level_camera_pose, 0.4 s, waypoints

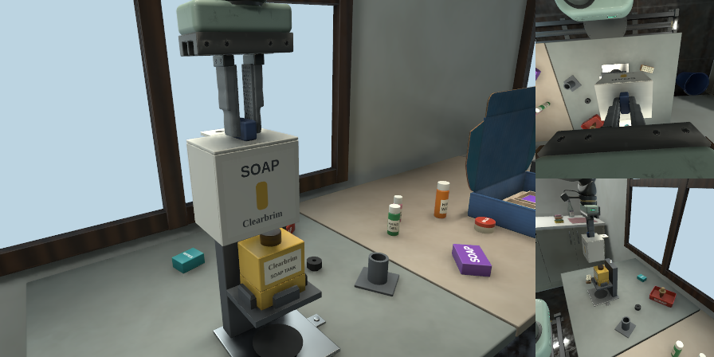R -31 68 404, 0 100 -1, -83 -1 -55, 15. Camera 413, -1 31 95, 100 4 0
R492517351500600499417499445015

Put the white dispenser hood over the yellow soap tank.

R499521360500600499417500444009
